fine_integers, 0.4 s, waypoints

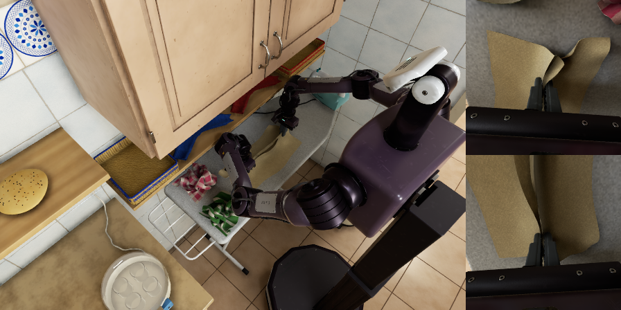R 569 -198 918, -1 9 -100, 99 14 0, 3. L 524 88 918, 1 -8 -100, 99 14 0, 3. Base. Camera -73 606 2140, 46 -36 -81, -63 -78 -2
56899,-19805,91842,-20155,-23248,-898,283,52409,8840,91767,20138,23229,-831,312,0,0,0

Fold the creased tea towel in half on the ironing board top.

55352,-20102,95895,-20043,-23111,-1047,119,51145,8541,95961,20014,23082,-997,512,-11,-2,-2
